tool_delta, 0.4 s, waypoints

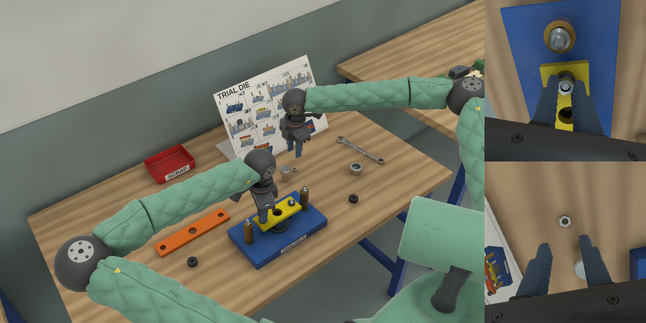R 113 1049 1176, 0 100 0, 57 0 -82, 32. L -8 1029 871, 0 100 0, -28 0 96, 16. Base. Camera 1147, -4 68 73, 100 7 0

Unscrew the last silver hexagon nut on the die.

R500500500 L500501499499500500511 B500500500
